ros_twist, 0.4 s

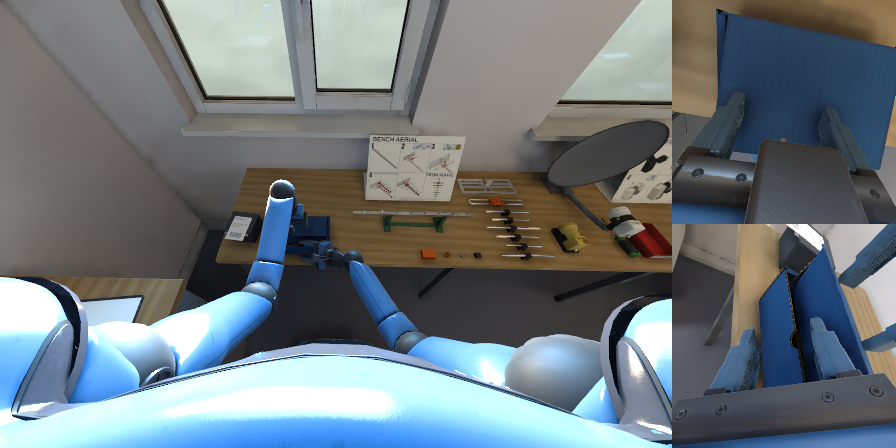R 496 140 84, 38 83 -40, 72 1 69, 53. L 579 179 133, 11 0 -99, 2 -100 0, 80. Base. Camera 100 2 874, 55 2 -83, 3 -100 0

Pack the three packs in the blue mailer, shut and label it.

right_twist: {linear: {x: -0.069, y: -0.024, z: 0.020}, angular: {x: 0.00, y: 0.00, z: 0.00}}
right_gripper: {position: 0.055}
left_twist: {linear: {x: -0.015, y: 0.000, z: -0.051}, angular: {x: 0.00, y: 0.00, z: 0.00}}
left_gripper: {position: 0.080}
cmd_vel: {linear: {x: 0.000, y: 0.000}, angular: {z: 0.000}}
